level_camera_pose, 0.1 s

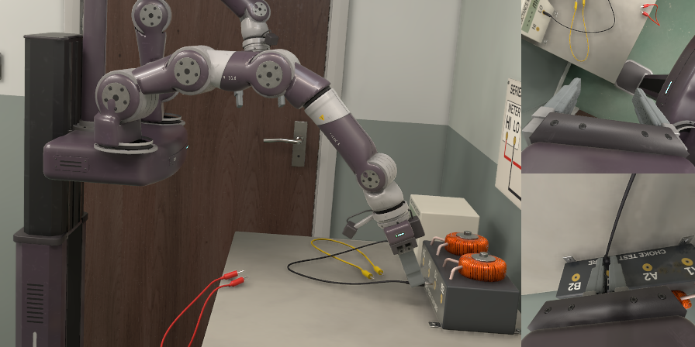R 334 501 1516, 42 91 -2, 4 1 100, 11. L 14 230 1982, 12 94 -33, -97 5 -23, 94. Base. Camera 560, 1 20 98, 100 -6 0
R583625629542591498504501600011 L504558745512594467403505477094 B500500500

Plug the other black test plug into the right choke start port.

R585625629542591498504501600000 L504558745512594467403504477094
